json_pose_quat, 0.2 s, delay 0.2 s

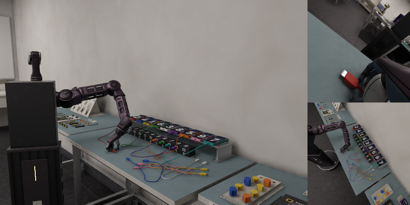R -71 -435 -2, 0 0 -100, -27 96 0, 8, tips 15 25 90, 15 54 91, 5 36 62, -9 34 56, -18 33 50. Base. Camera -1610 -302 569, 96 -24 -17, -25 -97 1
{"arm": {"position": [-0.071, -0.435, -0.002], "rotation": [0.002, -0.136, 0.991, -0.001], "gripper": 0.008, "thumb": [0.015, 0.025, 0.090], "index": [0.015, 0.054, 0.091], "middle": [0.005, 0.036, 0.062], "ring": [-0.009, 0.034, 0.056], "little": [-0.018, 0.033, 0.050]}, "base": [0.000, 0.000, 0.000]}

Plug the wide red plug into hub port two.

{"arm": {"position": [-0.071, -0.435, -0.003], "gripper": 0.001, "thumb": [0.015, 0.029, 0.090], "index": [0.016, 0.049, 0.091], "middle": [0.005, 0.036, 0.061], "little": [-0.017, 0.033, 0.049]}}
